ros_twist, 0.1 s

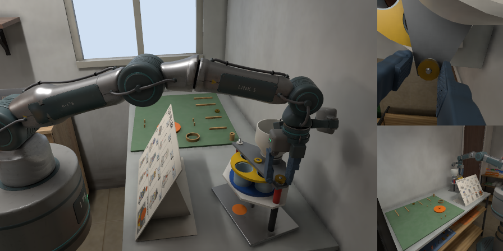R 775 -183 220, 0 0 -100, 99 -17 0, 39. Base. Camera 424 -748 733, 12 86 -49, 99 -15 -1

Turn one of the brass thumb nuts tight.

twist: {linear: {x: -0.009, y: 0.030, z: -0.002}, angular: {x: 0.01, y: 0.00, z: 2.09}}
gripper: {position: 0.039}
cmd_vel: {linear: {x: 0.000, y: 0.000}, angular: {z: 0.00}}
